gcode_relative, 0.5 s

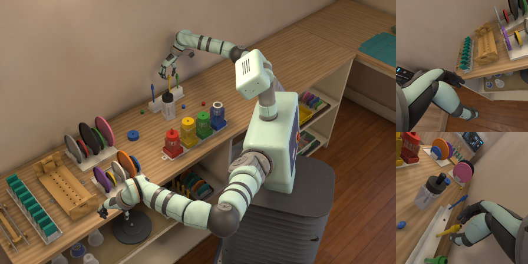R 616 -418 154, 0 0 -100, 65 76 0, 32, tips 13 17 104, 20 61 105, 5 62 105. L 485 464 201, 0 0 -100, -99 -14 0, 60, tips 13 -3 104, 20 -75 105, 6 -76 105. Base. Camera -23 1183 1361, 21 -70 -68, -96 -29 0

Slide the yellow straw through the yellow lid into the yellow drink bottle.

T1 G91 G1 X-0.1 Y-0.4 Z-7.5 A0.0 B0.0 C0.0 S14.8
T1 M100 (thumb) 0.1 7.0 0.0
T1 M100 (index) 0.1 -9.0 0.1
T1 M100 (middle) -0.3 -8.9 0.1
T2 G91 G1 X0.0 Y0.0 Z0.0 A0.0 B0.0 C0.0 S60.3
